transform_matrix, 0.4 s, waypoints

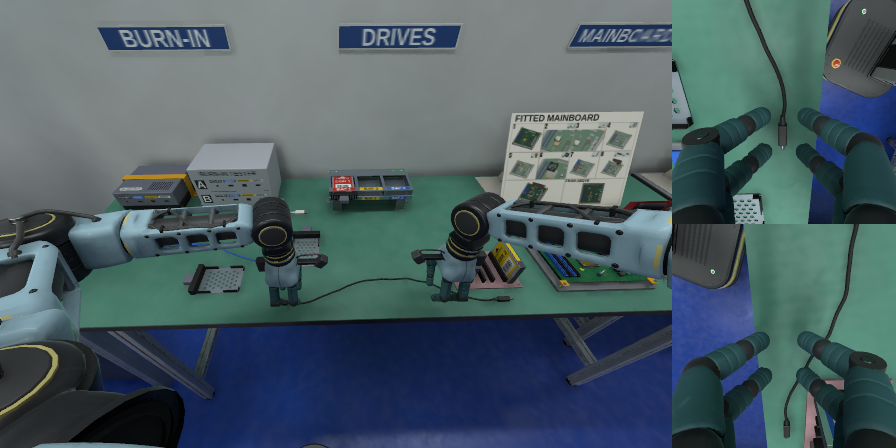R 515 -73 62, -2 1 -100, 92 38 -1, 23, tips 19 -20 131, 19 19 131, -19 19 131, -19 -19 131. L 384 245 52, 0 -1 -100, -92 -38 1, 22, tips 19 19 131, 19 -19 131, -19 -19 131, -19 19 131. Base. Camera 131 31 575, 67 26 -70, 37 -93 0
right matrix: -0.385 0.923 -0.018 0.515 0.923 0.385 0.011 -0.073 0.017 -0.012 -1.000 0.062; gripper: 0.023; thumb: 0.019 -0.020 0.131; index: 0.019 0.019 0.131; middle: -0.019 0.019 0.131; ring: -0.019 -0.019 0.131
left matrix: 0.381 -0.925 -0.004 0.384 -0.925 -0.381 -0.011 0.245 0.009 0.008 -1.000 0.052; gripper: 0.022; thumb: 0.019 0.019 0.131; index: 0.019 -0.019 0.131; middle: -0.019 -0.019 0.131; ring: -0.019 0.019 0.131
base: 0.000 0.000 0.000

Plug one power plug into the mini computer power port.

right matrix: -0.380 0.925 -0.008 0.518 0.925 0.380 0.008 -0.076 0.010 -0.005 -1.000 0.051; index: 0.019 0.020 0.131; middle: -0.019 0.020 0.131; ring: -0.019 -0.020 0.131
left matrix: 0.382 -0.924 -0.002 0.385 -0.924 -0.381 -0.013 0.243 0.011 0.007 -1.000 0.051; gripper: 0.023; index: 0.019 -0.020 0.131; ring: -0.019 0.020 0.131
